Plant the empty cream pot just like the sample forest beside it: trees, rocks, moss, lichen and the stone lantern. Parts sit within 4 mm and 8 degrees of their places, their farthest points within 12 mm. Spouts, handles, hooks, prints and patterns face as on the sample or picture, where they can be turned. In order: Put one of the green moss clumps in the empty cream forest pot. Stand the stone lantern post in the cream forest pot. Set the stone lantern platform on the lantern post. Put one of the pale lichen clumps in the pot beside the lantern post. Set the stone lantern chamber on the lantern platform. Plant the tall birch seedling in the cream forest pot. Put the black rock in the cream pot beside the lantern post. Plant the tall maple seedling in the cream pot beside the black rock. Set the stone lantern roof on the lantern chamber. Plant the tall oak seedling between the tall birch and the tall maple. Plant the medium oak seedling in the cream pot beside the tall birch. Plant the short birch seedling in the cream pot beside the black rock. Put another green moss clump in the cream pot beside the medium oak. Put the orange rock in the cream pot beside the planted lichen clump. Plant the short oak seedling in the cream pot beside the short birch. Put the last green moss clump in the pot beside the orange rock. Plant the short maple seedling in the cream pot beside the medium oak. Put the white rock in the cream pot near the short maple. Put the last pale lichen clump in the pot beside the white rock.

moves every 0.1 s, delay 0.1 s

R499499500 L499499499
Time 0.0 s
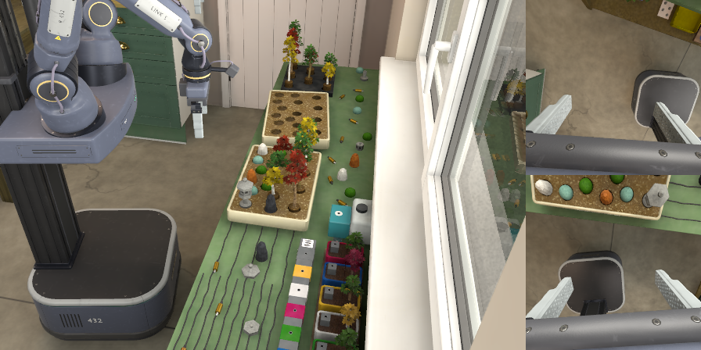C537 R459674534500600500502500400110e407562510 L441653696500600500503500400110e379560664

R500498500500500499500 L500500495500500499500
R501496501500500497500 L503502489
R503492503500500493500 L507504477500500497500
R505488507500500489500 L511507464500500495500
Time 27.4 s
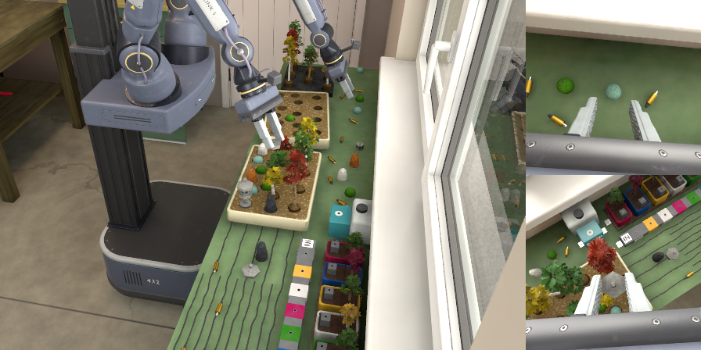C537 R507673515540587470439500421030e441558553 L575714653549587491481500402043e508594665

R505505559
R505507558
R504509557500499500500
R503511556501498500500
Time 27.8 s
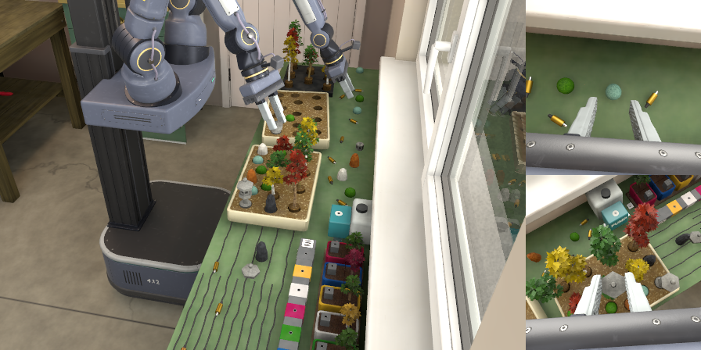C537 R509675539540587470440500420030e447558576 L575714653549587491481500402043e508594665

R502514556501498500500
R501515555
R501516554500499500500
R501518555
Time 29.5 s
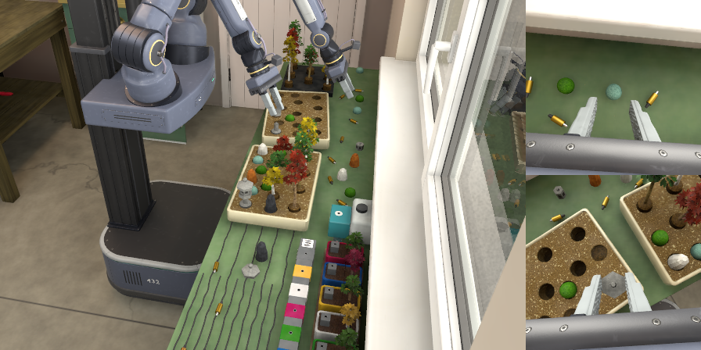C537 R510703601541587473444501417030e448583627 L575714653549587491481500402043e508594665

R499499498 L499499499
L499498498
hold
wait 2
R499505499
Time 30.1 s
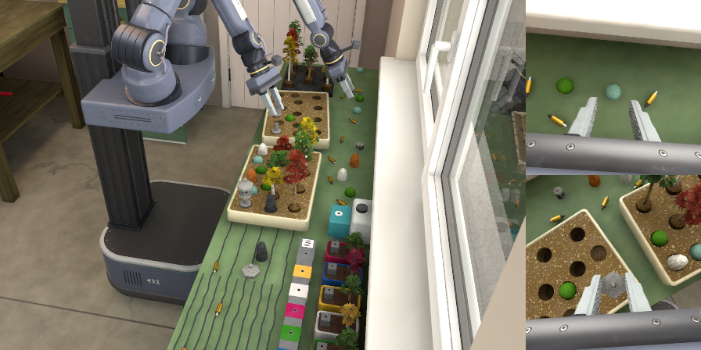C537 R510703600541587473444501417030e448583626 L575713653549587491481500402043e508594665

R499511499
R499514499500500499500
R499514499
R498511499
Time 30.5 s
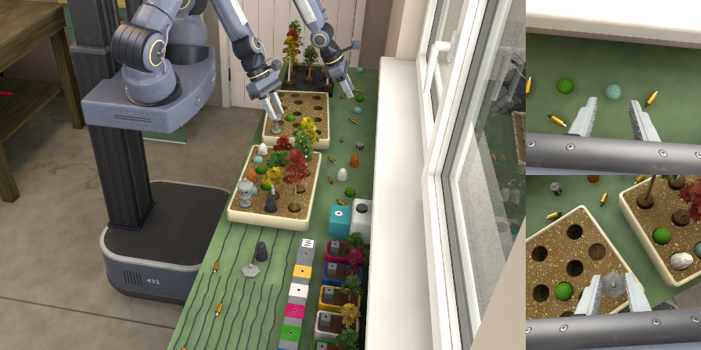C537 R510708600542587472444501417030e449589631 L575713653549587491481500402043e508594665

R499508500
R499506500
R499505500
R499503500
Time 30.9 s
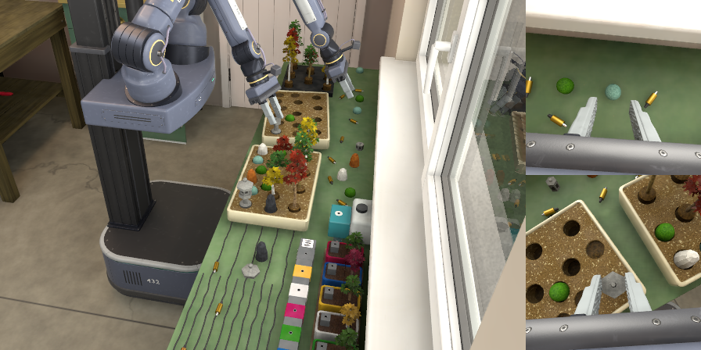C537 R509711600542587472444501417030e450592633 L575713653549587491481500402043e508594665

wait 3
R499499499500500500510
R499499499500500500507
hold
hold
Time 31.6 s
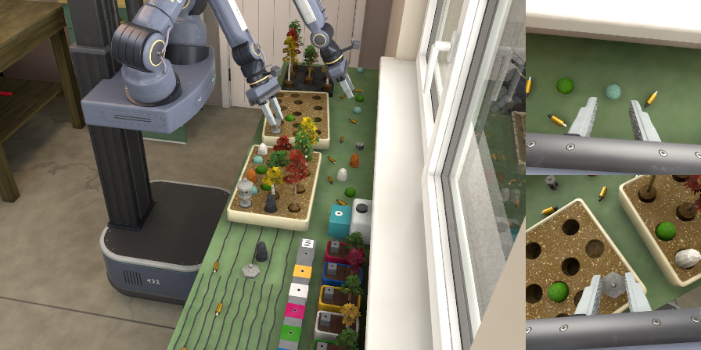C537 R509711600542587472444501417032e450592633 L575713653549587491481500402043e508594665

hold
hold
R498497500 L501502499
R496491502 L504508498
R495486501 L508516498
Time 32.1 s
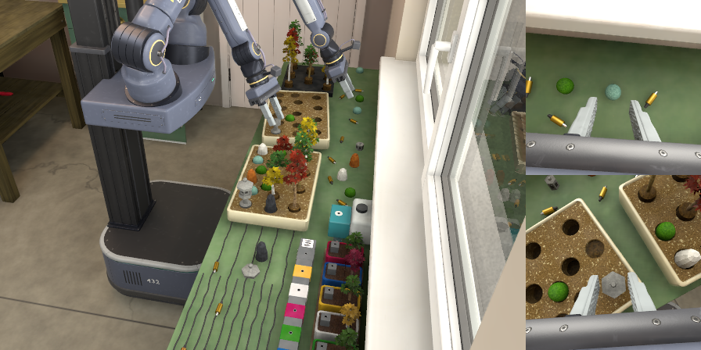C537 R509711600542587472444501417037e450592633 L575714653549587491481500402043e508595665

R494483497 L512523497
R494480487500498500500 L512524497500500500497
R494475476500495501500 L510520497
R493470466500492502500 L508514498
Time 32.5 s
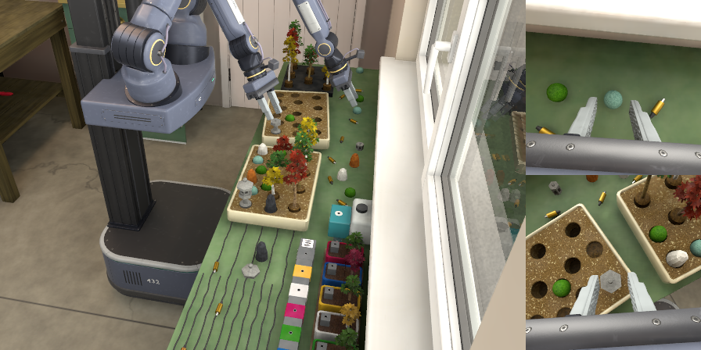C537 R507703598542587473445501416037e447583627 L580723652549587491482500402043e513605664

R494468462501490502500 L506510497
R494468460501489502500 L503507498500500500496
R494468458501488502500 L501503499
R494475458501488502500 L500500500500500500497
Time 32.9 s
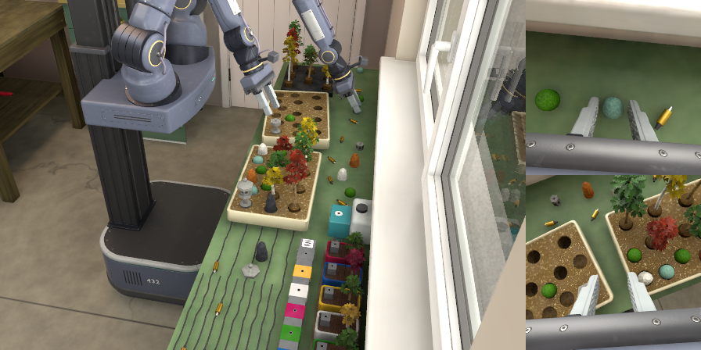C537 R506692584543588480456500410037e447571613 L583728651549587491482500402039e514609664

R493484457501488502500e503479445
R493493455500488502500e509489453 L499499500500500500497
R494502455500489502500e516497462
R495507460500492502500e520503472 L499499500500500499497
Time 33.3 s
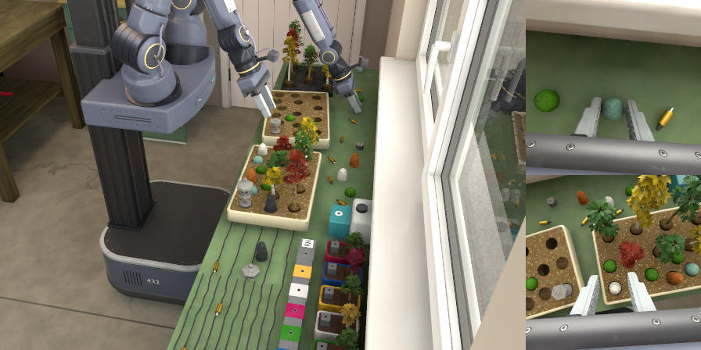C537 R503685564543590489475500403037e450561586 L583728651549587491482500402033e515609664

R497508474500495502500 L500499499
R499505486500497501500 L500499500500500500497
R499502495 L499499500
hold
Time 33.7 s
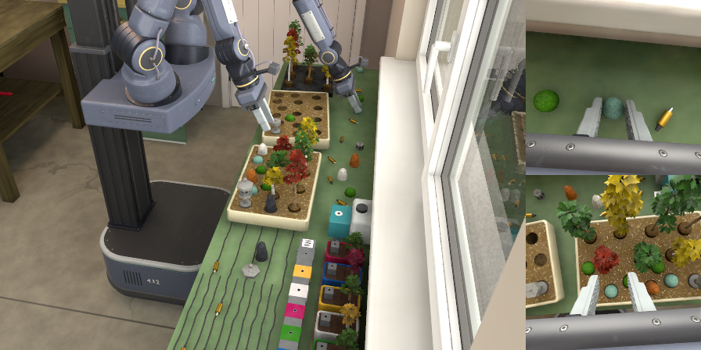C537 R503688554541591493482500402037e455563581 L583728651549587491482500402029e514609664

hold
R499500500
hold
hold
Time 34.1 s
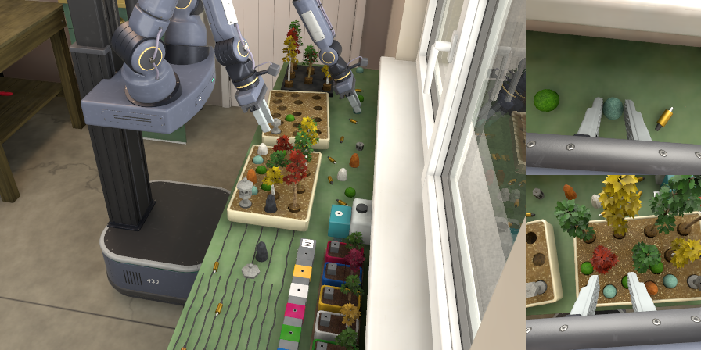C537 R503688554541591492482500402037e455563581 L583728651549587491482500402028e514609664

hold
L499499500500500500497
R499500501 L499499500500500500509
hold
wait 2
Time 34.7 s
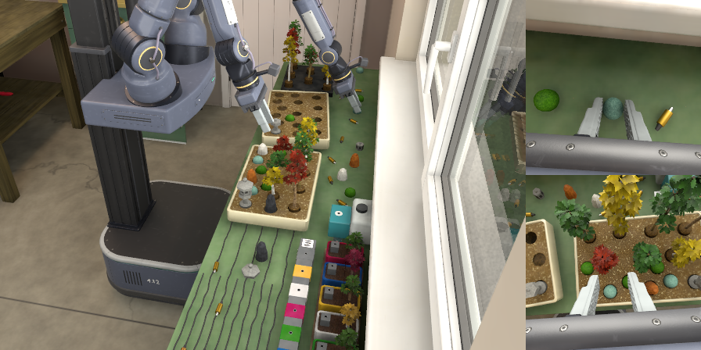C537 R503688555541591492481500402037e456563582 L583728651549587491482500402028e514609664

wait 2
L497494500
L492489499
L485483491
L477480482
L471478471
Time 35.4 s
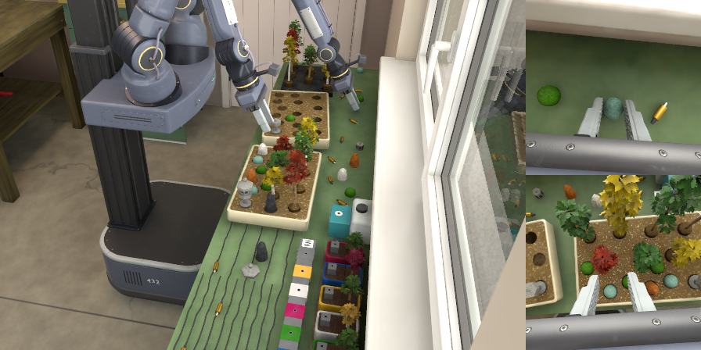C537 R503688555541591492481500402037e456563582 L580724650549587491482500402028e513605662

L467477465
L465479462
L465479462
L466480461
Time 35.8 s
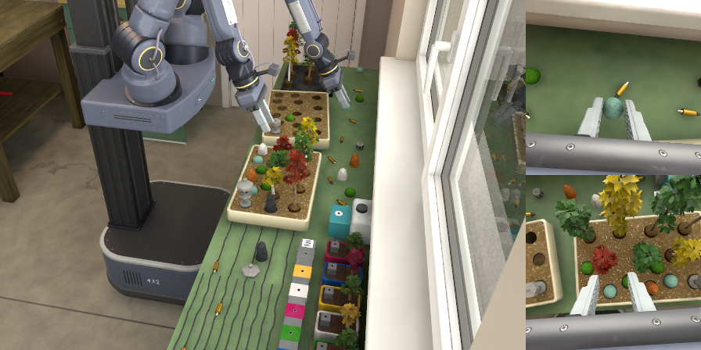C537 R503688555541591492481500402037e456563582 L566715635549587491482500402028e501592643

L467480461
L466480461
L467480462
L467481462
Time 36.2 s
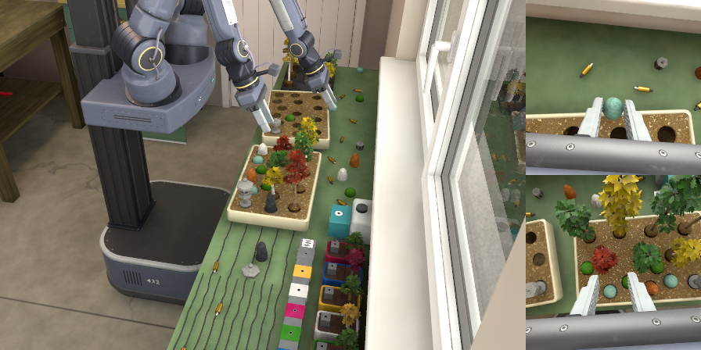C537 R503688554541591492481500402037e456563582 L552707619549587491482500402028e487585627

L466481461
L467481463
L470482466
L476487474
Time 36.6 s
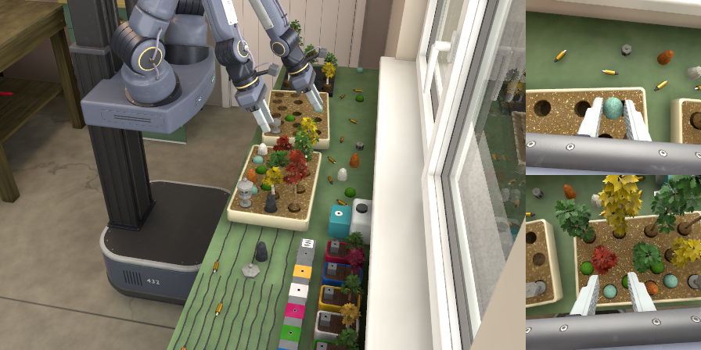C537 R503688554541591492481500402037e456563582 L540699603549587491482500402028e469581615

L483492483
L492497493
hold
hold
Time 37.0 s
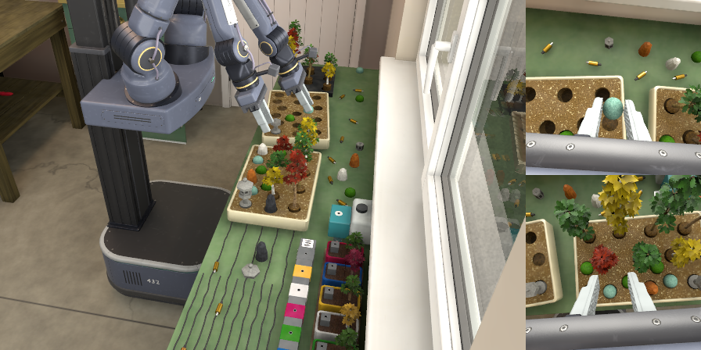C537 R503688554541591493481500402037e456563582 L534696596549587491482500402028e462580612

hold
hold
hold
L500499501
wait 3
B497504500
B490514499
B482526499
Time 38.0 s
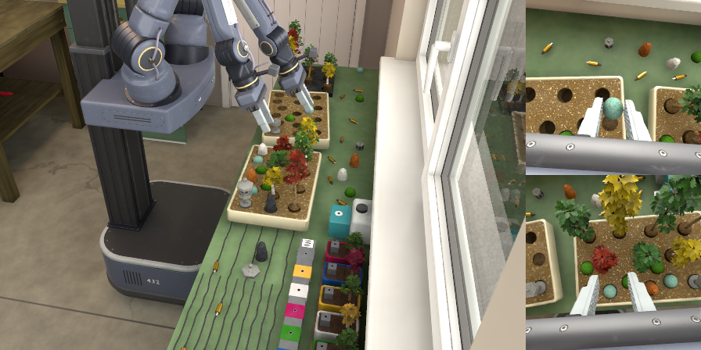C537 R502688555541591493481501402037e454563584 L534696597549587491482500402028e462580615

B477534498
R499498503 B478532499
B485521499
R501501497500500500500
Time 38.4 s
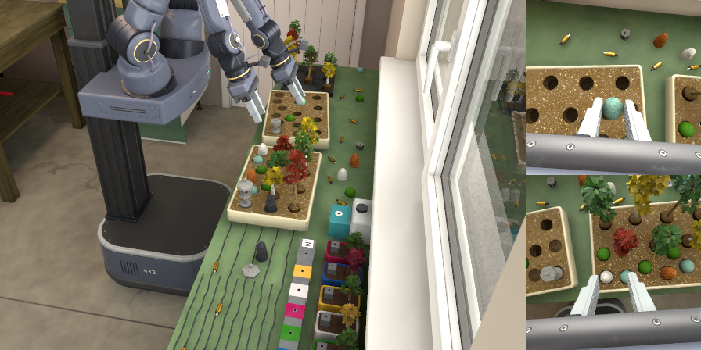C537 R495688570541591492481500402037e448563597 L527696612549587490481500402028e456580628

hold
hold
L499499501
hold
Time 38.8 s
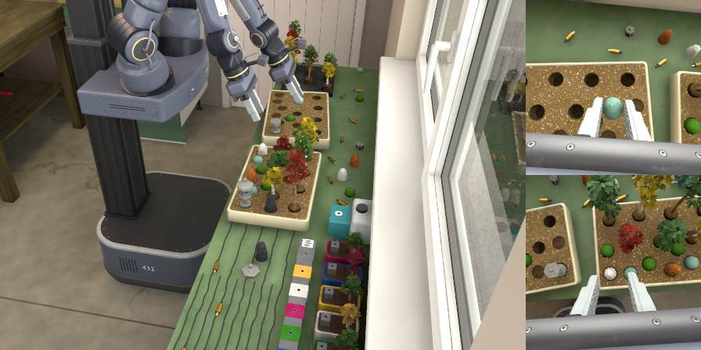C537 R496688569541591492481500402037e449563597 L527696611549587491481500402028e456580628

hold
hold
L495502501
L490506503
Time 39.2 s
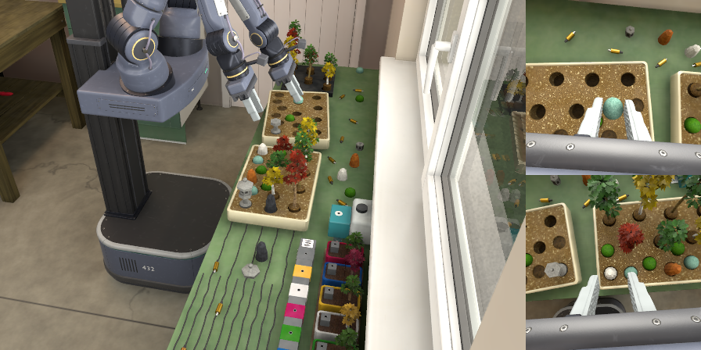C537 R495688570541591492481500402037e448563597 L527696612549587491481500402028e455580628

L480513505
L473518506
L471523506
L474525506
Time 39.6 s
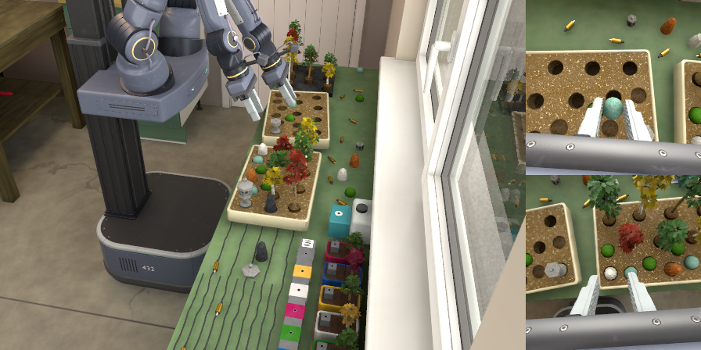C537 R495688570541591492481500402037e448563597 L520701613549587491481500402028e453582625

L482521505
L490514503
L496507501
L498502501
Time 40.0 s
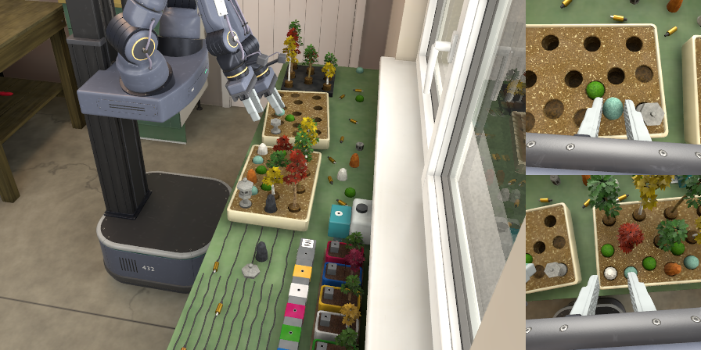C537 R495688570541591492481500402037e448563597 L512710615549587491481500402028e452587620

hold
hold
L499506500
L499513500
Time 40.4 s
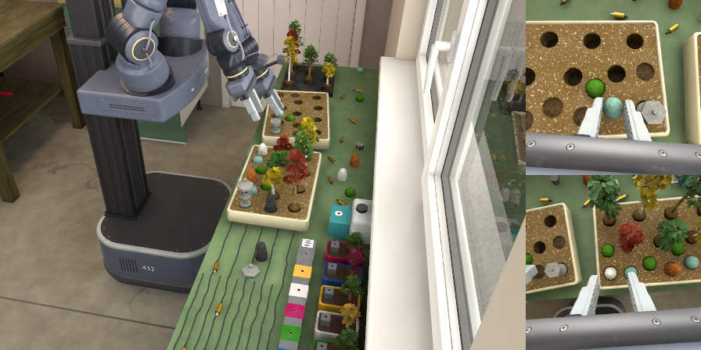C537 R495688570541591492481500402037e448563597 L512711615549587491481500402028e453588620

L499516501
L499515501
L499513501
L499511501
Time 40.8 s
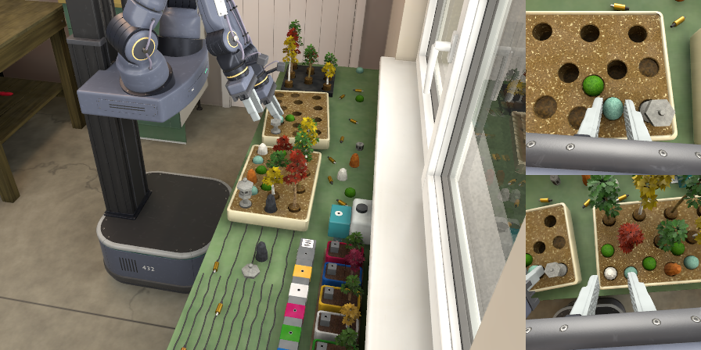C537 R495688570541591492481500402037e448563597 L512717615549587491481500402028e455593617

hold
hold
L500500500
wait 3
L500499500499500500510
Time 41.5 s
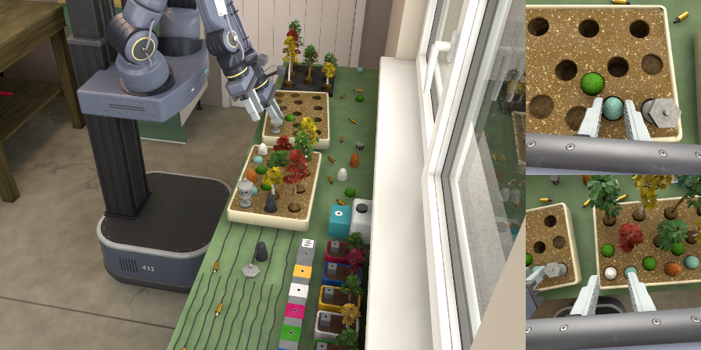C537 R495688570541591492481500402037e449563597 L512719615549587491481500402028e456595617

L500499501499500500509
hold
L499500501
hold
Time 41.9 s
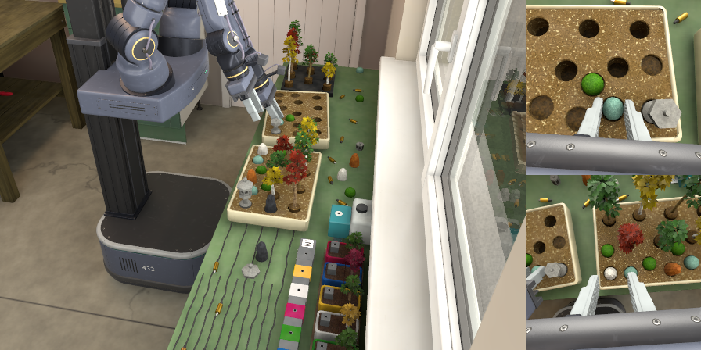C537 R495688570541591492481500402037e448563597 L512719615549587490481499402037e457594617

hold
hold
Le504498503
Le509497506
Le512495508
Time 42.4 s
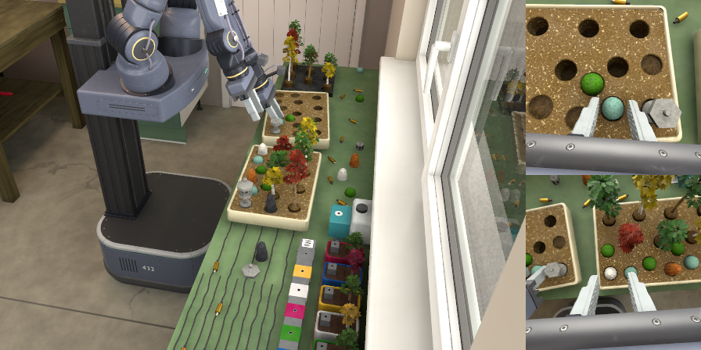C537 R495688570541591492481500402037e448563597 L512719615549587490481500402037e457594617

Le514495509
Le516495511
R500499501500500500497 Le516495512
R504501503500500500496 L497494501e508493510
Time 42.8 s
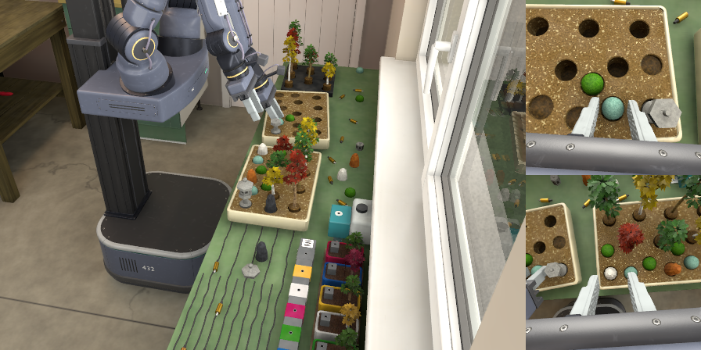C537 R495688570541591492481500402037e448563597 L512719615549587490481499402037e464592622

R510504506 L494487502e496488507
R521509512 L493480506500500501500e489481508
R533513518500499499500 L492473512e487475513
R542514522499498498500 L492464518501500502500e483467521
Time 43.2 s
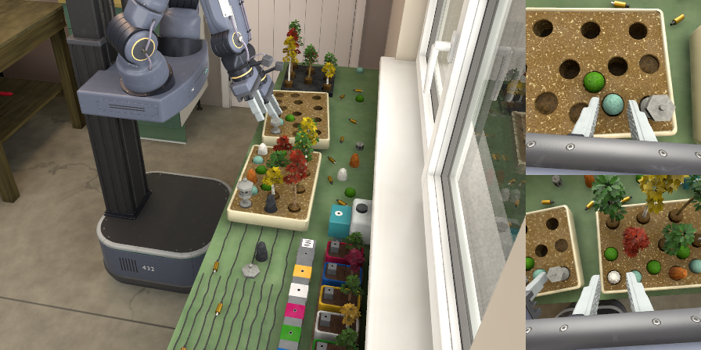C537 R502691573541591492481500402033e454567600 L510713616548587490481499402037e461585626

R544514523499498498500 L492456522501500502500
R546514522500498498500 L493455526501500503500
R549514519500497497500 L495458530501500503500
R550514516 L501468537501500503500
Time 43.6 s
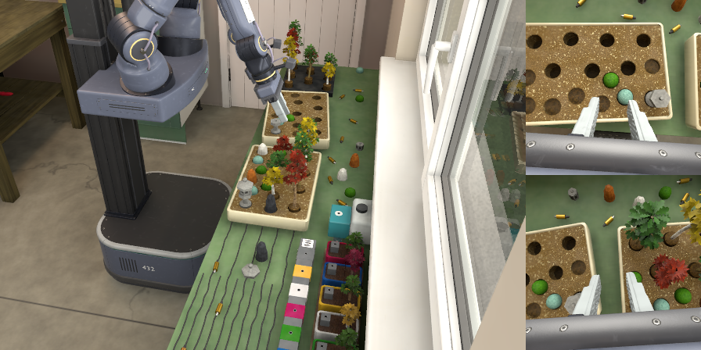C537 R520697582544590493484500401033e464575600 L507696625545589491481500402037e451570639

R549514514500498498500 L506476542501500503500
R550514512500498498500 L507486537
R549514512500497497500 L505495525501500501500
R549515511500497497500e525534471 L503499513
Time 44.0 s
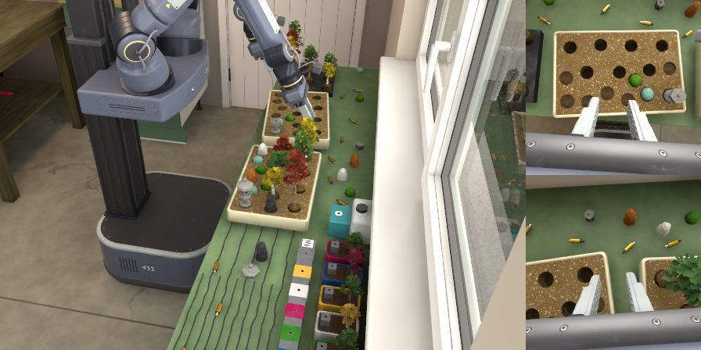C537 R541703588546589494487500401033e476585587 L509688640542590491481500402037e454563653

R549516511 L501500505
R547517509500498498500
R545517509500498498500
R534516506
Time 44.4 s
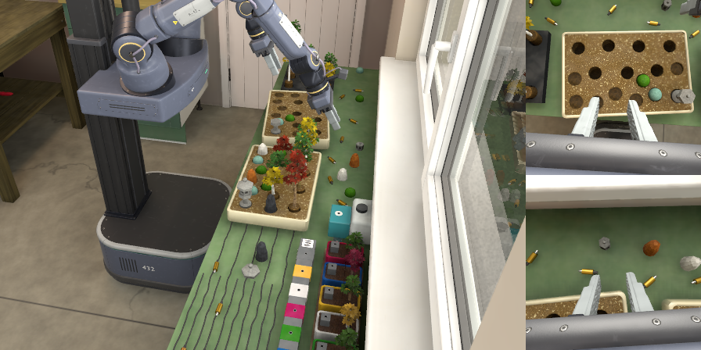C537 R558709592548587495489500401033e483597579 L509688642542591492481500402037e454563654

R522512504500499499500
R509506502
R503502501
hold
